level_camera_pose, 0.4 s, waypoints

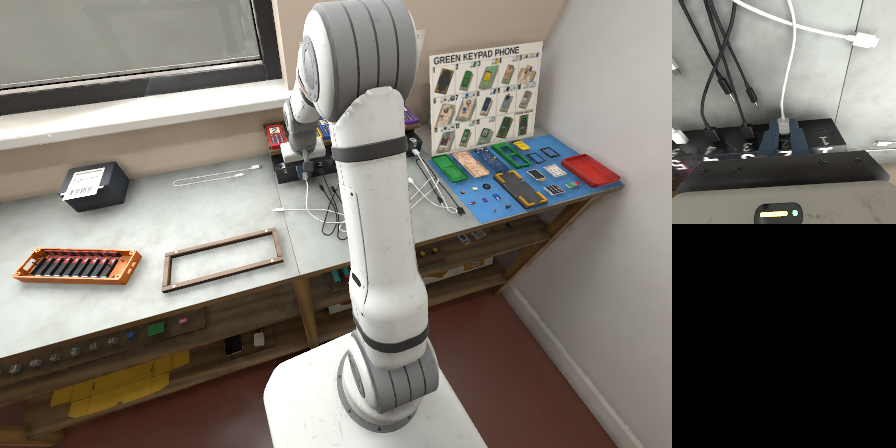R -94 533 639, -7 97 24, -96 0 -29, 15. Base. Camera 572, 0 77 64, 100 0 0
R476633410493597524404500471015 B500500500

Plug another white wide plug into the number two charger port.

R476633412492596526404500471000
